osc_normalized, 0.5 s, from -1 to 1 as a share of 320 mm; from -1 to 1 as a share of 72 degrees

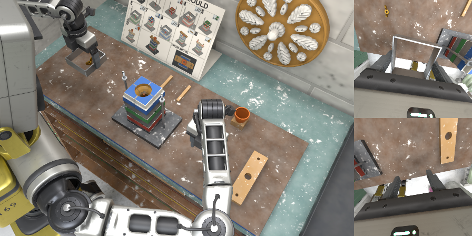R 448 -216 1011, -1 0 -100, 28 -96 0, 68. L 338 282 1072, 0 2 -100, 26 -97 -2, 97. Base. Camera 96 -516 1893, 34 42 -84, 78 -62 0

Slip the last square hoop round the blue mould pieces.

[0.250, -0.313, -0.184, -0.001, -0.001, 0.010, -0.24, 0.139, -0.380, 0.174, 0.016, -0.011, 0.010, -0.56, 0.000, 0.000, 0.000]
